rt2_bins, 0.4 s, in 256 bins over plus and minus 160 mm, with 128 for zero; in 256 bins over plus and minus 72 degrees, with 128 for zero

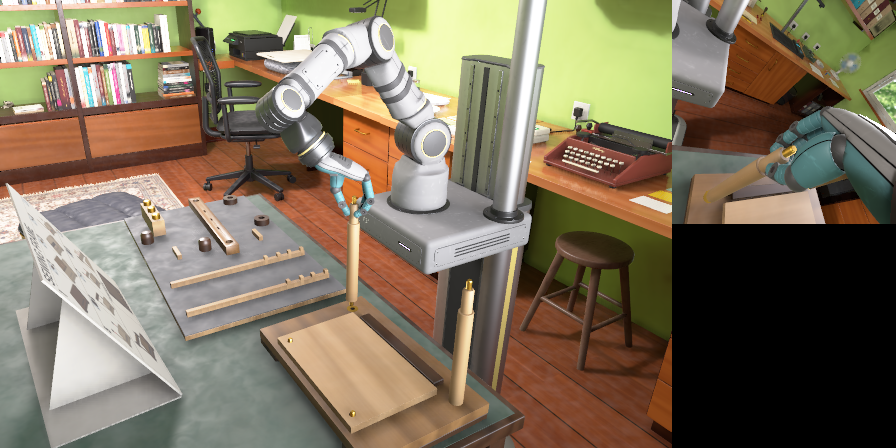R 368 207 236, -7 0 -100, -80 59 6, 7, tips 13 30 104, 20 52 105, 4 48 104. Base. Camera 829 972 620, -44 -79 -42, -87 49 0

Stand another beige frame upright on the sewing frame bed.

0 128 129 126 128 128 128 255 128 128 128 128 128 128 128 128 128 128 128 128
